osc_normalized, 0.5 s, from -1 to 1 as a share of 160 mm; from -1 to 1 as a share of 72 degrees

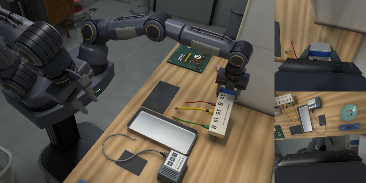R 454 -203 335, 12 30 -95, 7 -95 -29, 32. L 683 313 117, -2 16 -99, 97 25 2, 60. Camera 844 -482 815, -45 57 -69, 78 62 0

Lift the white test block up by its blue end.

[0.178, 0.719, -0.099, 0.201, -0.089, 0.035, 0.63, -0.204, -0.223, 0.610, 0.034, 0.025, 0.155, 0.08]
